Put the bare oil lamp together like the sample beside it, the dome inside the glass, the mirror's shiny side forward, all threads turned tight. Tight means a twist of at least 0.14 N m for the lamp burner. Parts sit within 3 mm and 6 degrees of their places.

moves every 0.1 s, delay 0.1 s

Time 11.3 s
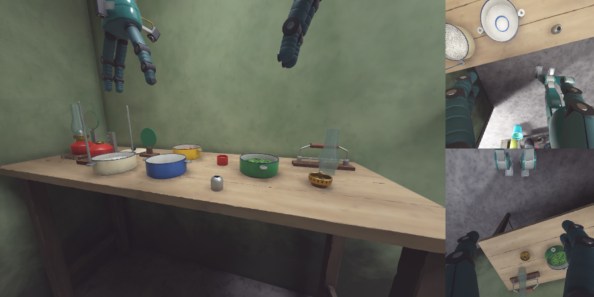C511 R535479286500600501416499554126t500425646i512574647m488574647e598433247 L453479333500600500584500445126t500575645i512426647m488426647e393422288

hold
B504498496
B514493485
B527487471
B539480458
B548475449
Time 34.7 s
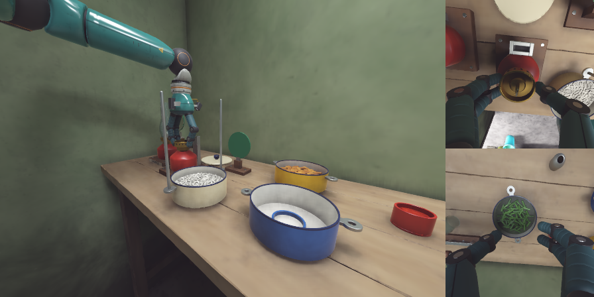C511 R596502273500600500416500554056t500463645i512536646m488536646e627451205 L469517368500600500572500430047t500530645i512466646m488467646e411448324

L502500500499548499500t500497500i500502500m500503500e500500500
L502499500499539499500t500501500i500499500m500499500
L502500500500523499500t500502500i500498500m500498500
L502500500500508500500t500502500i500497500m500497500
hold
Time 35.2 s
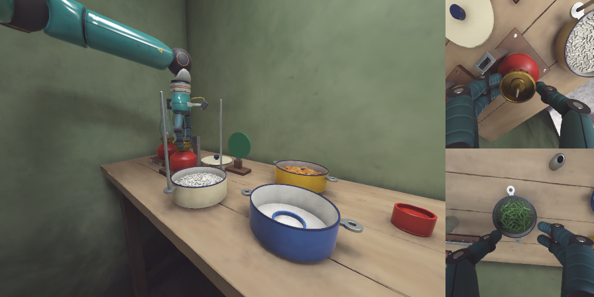C511 R596503273500600500416500554056t500463645i512536646m488536646e627451205 L469517368500600500504500400051t500532645i512464646m488464647e411449324

Li500501500
L500500500500496500500
L499500500501477500500
L499499500501456500500
L500499500501446500500t500503500m500501500e501498500
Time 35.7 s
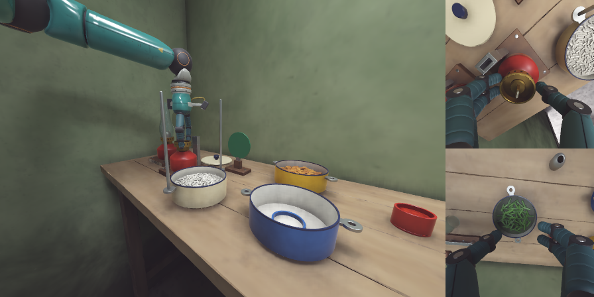C511 R596503273500600500416500554056t500463645i512536646m488536646e627451205 L469517368500600500517500401053t500533645i512464646m488463647e411449324

L500500501501444500500
L501500501501444500500
L500500501501444500500e502496500
L500500501501443499500
L500500501501445499500t500496500i500504500m500504500
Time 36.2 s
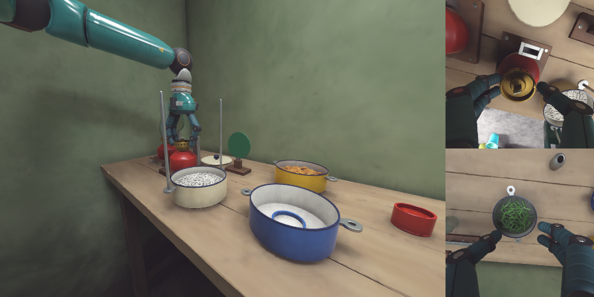C511 R595503273500600500416500554056t500463645i512536646m488536646e627451205 L469517369500600500593500463055t500536645i512464646m488463647e411448324

L499501500501452500500i500500501m500505500
L500500500500466500500t500500501i500500501m500501500
L500499500500501500500t500496499i500504499m500503499
L500500500500536500500t500489497i500510498m500508498
L500500499499553500500t500482495i500515497m500513497e500500500
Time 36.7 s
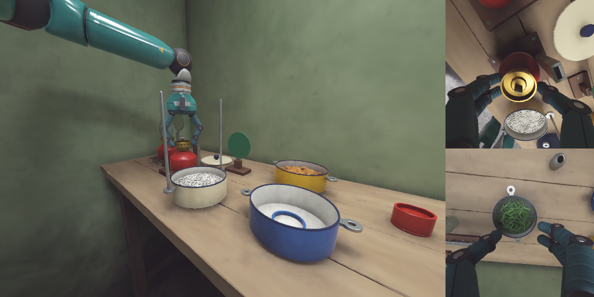C511 R596503273500600500416500554056t500463645i512536646m488536646e627451205 L469517369500600500597500524051t500534646i512465647m488466647e411448324

L500500499499556501500t500485497i500513498
L500500499499556500500t500485497i500513498m500512498
L500500499499557500500t500487497i500512498m500511498
L500500499499556500500t500489497i500511498m500510498e500500500
L500500499499555500500t500492498i500508499m500507499
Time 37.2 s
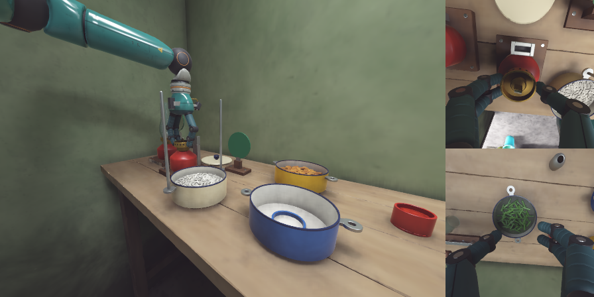C511 R595503273500600500416500554056t500463645i512536646m488536646e627451205 L469517368500600500572500430047t500531645i512467646m488468646e411449324

L500500499499553500500t500497500i500503500m500502500
L501500500499542500500t500501500i500499500m500499500
L501500500500505500500t500502500i500498500m500498500
L502500500501467500500t500503500i500497500m500497500e502496500
L501500500501448500500
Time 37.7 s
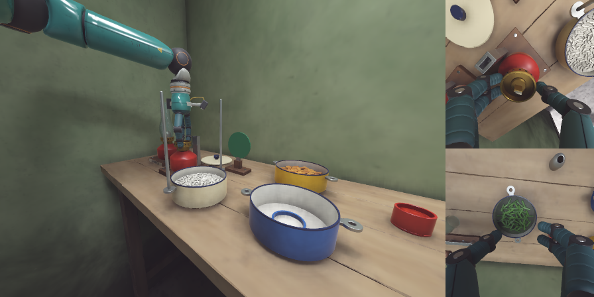C511 R596503273500600500416500554056t500463645i512536646m488536646e627451205 L469517368500600500510500401051t500533645i512465647m488465646e410449324

L500500500500444500500i500499500
L500501500500443500500
L500500501501444500500i500501500
L500500501501443500500t500502500m500501500e500497499
L500500501501444500500t500497500i500504500m500504500
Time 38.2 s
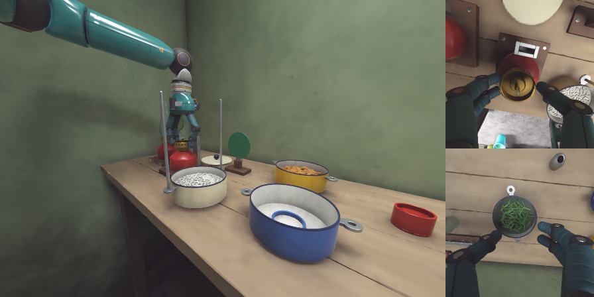C511 R596503273500600500416500554056t500463645i512536646m488536646e627451205 L469517368500600500589500455054t500535645i512464647m488463646e411449324

L500500501501448500500i500505500m500505500
L500500501501458500500t500499500i500501500m500501500
L500500500500495500500t500497499i500503499m500502499
L500500499500534500500t500490498i500508499m500507499
L500500499499552500500t500483496i500514497m500512498e500497499
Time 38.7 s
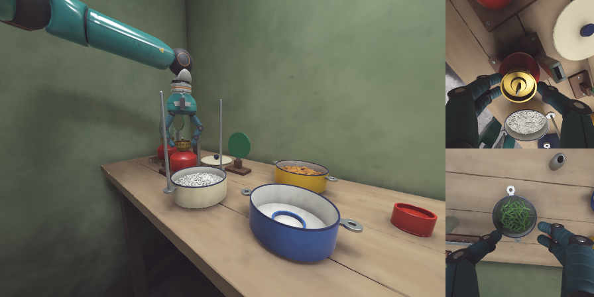C511 R596503273500600500416500554056t500463645i512536646m488536646e627451205 L469517369500600500597500524051t500534645i512465647m488466646e412448324

L500500499499556500500m500512498
L500500499499557500500t500484496i500514497m500512498
L500500499499557500500t500487497i500513498m500511498
L500500500499557500500t500489498i500511499m500510499
L500500500499555500500t500492498i500508499m500507499
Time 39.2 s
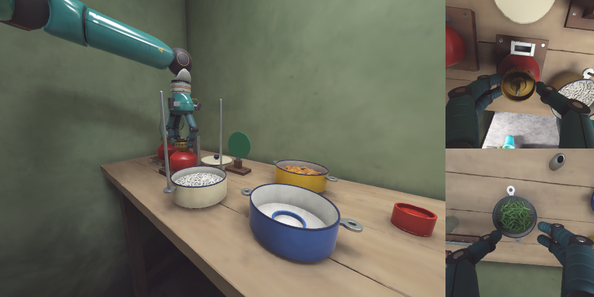C511 R596503273500600500416500554056t500463645i512536646m488536646e627451205 L469517368500600500572500431047t500531645i512467646m488468646e411448324

L501500499499548500500t500497500i500503500m500502500
L501500499499538500500t500501500i500499500m500499500
L501500499500522500500t500502500i500498500m500498500e501497500
L501500500500508500500t500503500i500497500m500497500
L501500500
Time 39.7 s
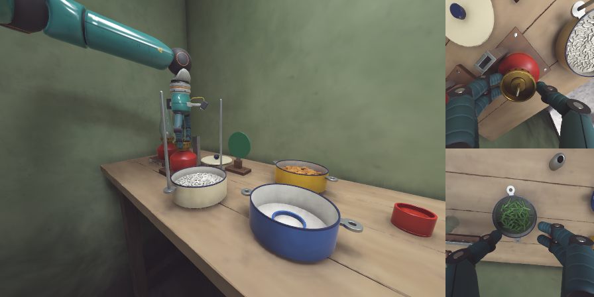C511 R596503273500600500416500554056t500463645i512536646m488536646e627451205 L469517368500600500504500400050t500533645i512465647m488466646e411449324

Li500499500
L500500500500496500500
L500500500500477500500i500501500
L500500500500456500500t500502500m500501500
L500500500501446500500
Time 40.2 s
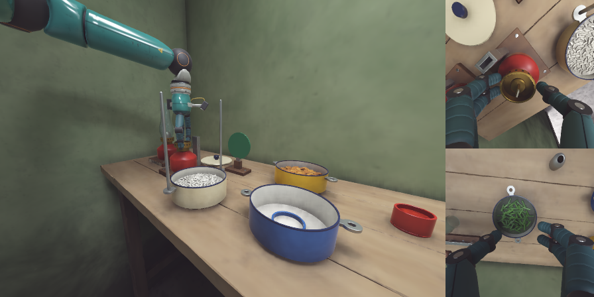C511 R595503273500600500416500554056t500463645i512536646m488536646e627451205 L469517368500600500517500401054t500535645i512464647m488464646e411449324

L500500500501444500500
L500500501501444500500e502497500
L500500501501444500500
L501500501501444500500
L500500501501445500500t500496500i500505500m500504500
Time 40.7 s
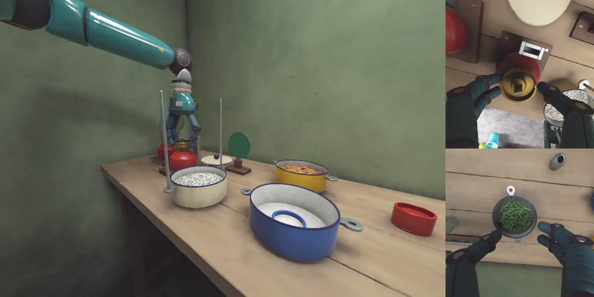C511 R596503273500600500416500554056t500463645i512536646m488536646e627451205 L469517369500600500593500463055t500537645i512464647m488464646e411448324

L500500501501452500500t500497500i500503500m500502500
L500500501501465500500t500491499i500507499m500507499
L500500500500501500500t500486497i500511498m500510498e500497499
L500500499499536500500t500483496i500513497m500513498e500496499
L500500499499553500500t500486496m500511498
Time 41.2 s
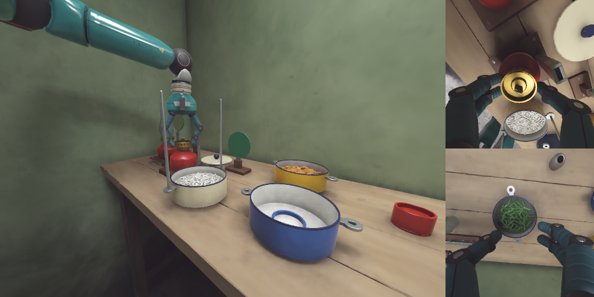C511 R596502273500600500416500554056t500463645i512536646m488536646e627451205 L469517369500600500597500524048t500533645i512467647m488467646e412448324

L500500499499557500500t500485496i500513497m500512498
L500500499499557500500t500488497i500512498m500510498
L500500499499557500500t500489497i500511498
L500500499499556500500t500490498i500510498m500509499
L500500499499556500500t500493499i500507499m500507499
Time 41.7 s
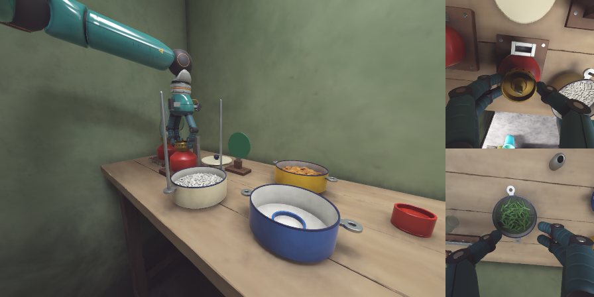C511 R595503273500600500416500554056t500463645i512536646m488536646e627451205 L469518368500600500572500431048t500532645i512467647m488468646e411449324

L500500499499553500500t500497500i500503500m500502500e500497499
L501500499499542500500t500501500i500499500m500499500
L501500499499505500500t500502500i500498500m500498500
L501500499500466499500t500503500i500497500m500498500
L501500500501447500500i500498500m500499500
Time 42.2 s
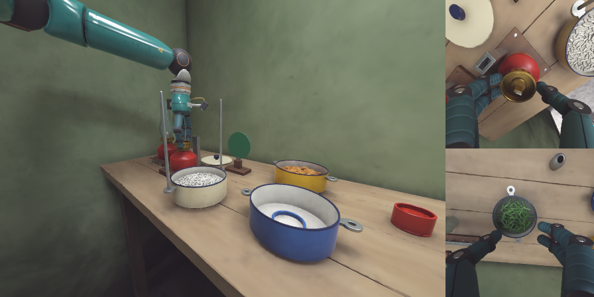C511 R596503273500600500416500554056t500463645i512536646m488536646e627451205 L469517368500600500510500401051t500534645i512465647m488465647e411448324

L500500500501444500500i500499500
L500500501501444500500
L500500501501444500500e501498500
L501500501501444500500
L501499501501444500500t500496500i500504500m500504500
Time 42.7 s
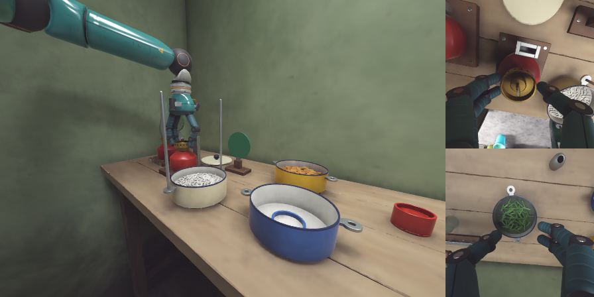C511 R596503273500600500416500554056t500463645i512536646m488536646e627451205 L469517369500600500585500447055t500536645i512464647m488464647e411448324

L499500501501448500500i500505500m500505500
L499501501501458500500t500499500i500501500m500501500e500497499
L500500500500495500500t500496499i500503499m500503499
L501500499499534500500t500489497i500507498m500508498
L500500499499553500500t500484496i500512498m500512498
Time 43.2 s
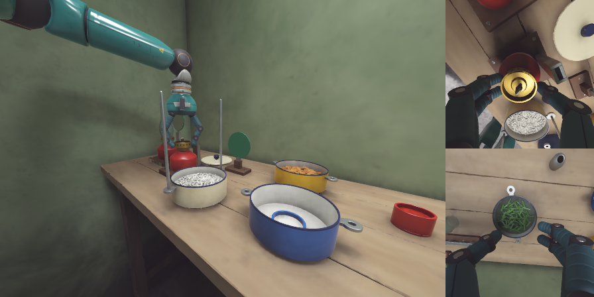C511 R596503273500600500416500554056t500463645i512536646m488536646e627451205 L469517369500600500597500524050t500534645i512466647m488466647e412448324

L500500499499556500500t500486497i500511498m500511498
L500500499499556500500t500485497i500513498m500512498e499499499
L500500499499556500500t500487497i500511498m500511498
L500500500499557500500t500489497i500510498m500510498
L500500500499555500500t500492498i500508499m500507499
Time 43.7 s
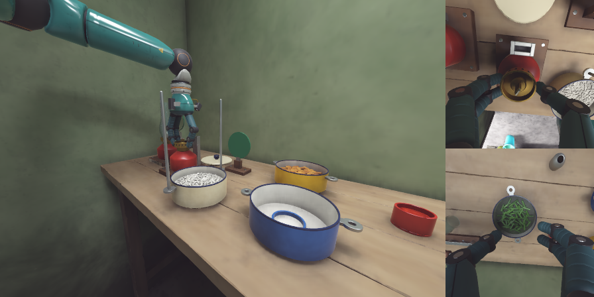C511 R596503273500600500416500554056t500463645i512536646m488536646e627451205 L469517368500600500572500430047t500531645i512467646m488468646e411448324

L500500500499548500500t500497500i500503500m500503500
L501500499499538500500t500501500i500499500m500499500
L501500499499522500500t500502500i500498500m500498500
L501500500500508499500t500503500i500497500m500497500
Lt500502500
